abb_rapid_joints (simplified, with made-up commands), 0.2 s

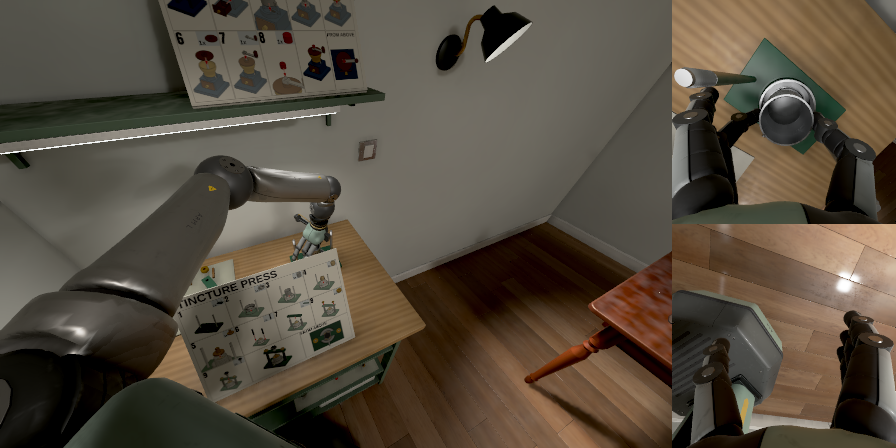R joints -22 18 -29 43 5 -15 148, 67 -351 461, 9 -12 -99, -43 -90 7, 126, tips 0 -75 145, 23 74 147, 0 74 147, -23 74 147. L joints 94 23 -126 63 -67 5 -63, 659 321 949, 8 25 -97, 97 -26 1, 51, tips 0 38 145, 23 -79 145, 0 -31 146, -23 -89 140. Torso joints 849. Base. Head 20 41. Camera 133 29 1584, 71 26 -65, 35 -94 0
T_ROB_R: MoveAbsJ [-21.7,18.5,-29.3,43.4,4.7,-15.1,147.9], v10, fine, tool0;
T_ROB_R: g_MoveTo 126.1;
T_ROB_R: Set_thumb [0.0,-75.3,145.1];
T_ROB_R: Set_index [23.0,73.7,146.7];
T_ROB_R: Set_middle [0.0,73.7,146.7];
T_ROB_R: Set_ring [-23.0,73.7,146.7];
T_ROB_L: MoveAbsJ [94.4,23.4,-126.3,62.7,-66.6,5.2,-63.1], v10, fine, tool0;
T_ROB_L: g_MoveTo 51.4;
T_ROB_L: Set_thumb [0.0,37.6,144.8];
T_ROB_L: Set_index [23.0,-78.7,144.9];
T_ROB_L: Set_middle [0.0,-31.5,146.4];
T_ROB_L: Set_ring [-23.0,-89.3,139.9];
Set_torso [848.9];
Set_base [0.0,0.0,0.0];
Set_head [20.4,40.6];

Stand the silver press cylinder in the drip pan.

T_ROB_R: MoveAbsJ [-21.7,18.4,-29.3,43.3,4.7,-15.0,147.9], v10, fine, tool0;
T_ROB_R: Set_index [23.0,73.6,146.8];
T_ROB_R: Set_middle [0.0,73.6,146.8];
T_ROB_R: Set_ring [-23.0,73.6,146.8];
T_ROB_L: MoveAbsJ [93.0,22.5,-126.5,60.7,-65.4,5.2,-63.5], v80, fine, tool0;
T_ROB_L: g_MoveTo 36.4;
T_ROB_L: Set_thumb [0.0,24.1,142.4];
T_ROB_L: Set_index [23.0,-79.5,144.3];
T_ROB_L: Set_middle [0.0,-10.7,140.6];
T_ROB_L: Set_ring [-23.0,-89.3,140.0];
Set_base [0.0,0.2,0.0];
